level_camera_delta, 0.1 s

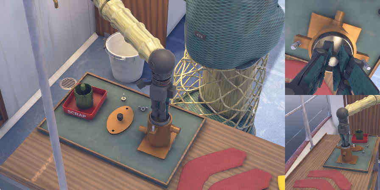R 78 1241 1149, 1 100 0, 41 0 91, 13. Camera 2259, 1 71 70, 100 -1 0

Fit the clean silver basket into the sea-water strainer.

R500531500500500500487
